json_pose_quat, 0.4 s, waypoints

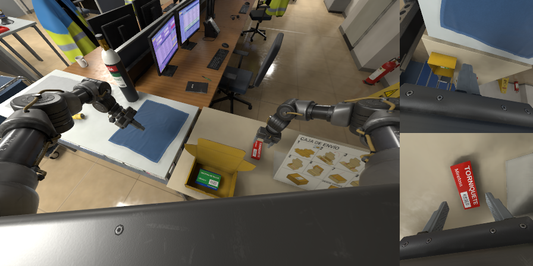R 473 -402 99, 0 0 -100, -45 -89 0, 75. L 569 282 192, -23 -60 -77, 94 -35 0, 0. Base. Head -4 57. Camera 119 -5 811, 54 -4 -84, -8 -100 0
{"right": {"position": [0.473, -0.402, 0.099], "rotation": [0.000, -0.973, 0.231, 0.001], "gripper": 0.075}, "left": {"position": [0.569, 0.282, 0.192], "rotation": [0.193, 0.772, 0.536, -0.281], "gripper": 0.000}, "base": [0.000, 0.000, 0.000], "head": [-0.077, 1.000]}

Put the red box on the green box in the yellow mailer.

{"right": {"position": [0.473, -0.404, 0.016], "rotation": [0.001, -0.977, 0.215, -0.001]}, "left": {"position": [0.570, 0.282, 0.192]}}
